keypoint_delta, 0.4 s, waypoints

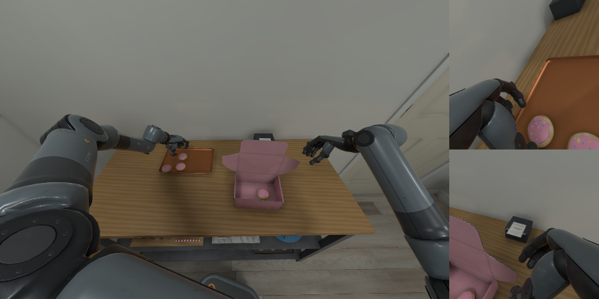R 345 448 407, -47 88 -10, 4 13 99, 40, tips 17 19 124, 26 75 125, 6 75 124, -15 75 121. L -263 637 625, -1 100 0, -56 0 -83, 37, tips 17 -10 113, 27 -82 115, 6 -44 75, -13 -40 66. Base. Head 18 45. Camera 692, 0 71 71, 100 0 0

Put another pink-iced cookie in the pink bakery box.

R500500500500500496500501505t500500500i500500500m500500500r500500500 L502547501497500496502500503t500501500i500500500m500500500r500500500 B500500500
